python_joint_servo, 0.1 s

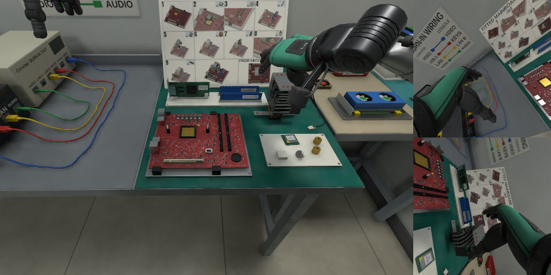R joints 82 58 -60 116 46 -63 9, 617 -191 151, 47 -28 -84, 73 65 19, 96, tips 15 -12 123, 21 106 124, 4 106 125, -13 107 122, -28 104 102. L joints 109 52 -59 98 72 -98 40, 572 233 299, 0 0 -100, -100 0 0, 96, tips 15 12 123, 21 -106 124, 4 -106 125, -12 -107 122, -28 -104 102. Torso joints 162. Base. Camera 191 -2 403, 70 -2 -72, -2 -100 1
right.servo_j([1.436, 1.012, -1.050, 2.019, 0.802, -1.106, 0.153])
right.gripper.move(0.096)
right.move_thumb(0.015, -0.012, 0.123)
right.move_index(0.021, 0.106, 0.124)
right.move_middle(0.004, 0.106, 0.125)
right.move_ring(-0.013, 0.107, 0.122)
right.move_little(-0.028, 0.104, 0.102)
left.servo_j([1.901, 0.907, -1.025, 1.716, 1.257, -1.707, 0.696])
left.gripper.move(0.096)
left.move_thumb(0.015, 0.012, 0.123)
left.move_index(0.021, -0.106, 0.124)
left.move_middle(0.004, -0.106, 0.125)
left.move_ring(-0.012, -0.107, 0.122)
left.move_little(-0.028, -0.104, 0.102)
torso.move(0.162)
base.move(0.000, 0.000, 0.000)

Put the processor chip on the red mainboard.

right.servo_j([1.479, 1.091, -1.037, 2.003, 1.019, -1.145, 0.157])
left.servo_j([1.903, 0.906, -1.025, 1.714, 1.257, -1.708, 0.696])
torso.move(0.161)
